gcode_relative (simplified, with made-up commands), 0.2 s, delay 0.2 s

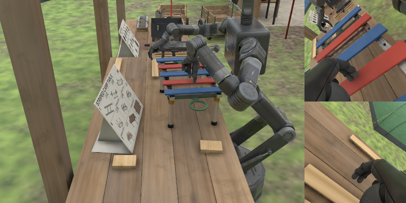R 486 -361 903, 2 -1 -100, 100 5 2, 59, tips 15 10 125, 24 83 126, 6 84 126, -10 40 66, -21 39 60. L 314 260 1047, 0 10 -99, -9 99 10, 58, tips 15 -10 124, 24 -83 125, 6 -84 125, -10 -40 66, -22 -39 60. Base. Camera 507 1628 1717, 1 -86 -51, -100 0 -1

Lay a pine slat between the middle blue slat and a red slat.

T1 G91 G1 X2.2 Y-4.6 Z-14.1 A0.0 B0.0 C0.0 S58.9
T2 G91 G1 X0.1 Y-0.3 Z0.0 A0.0 B0.0 C0.0 S58.8
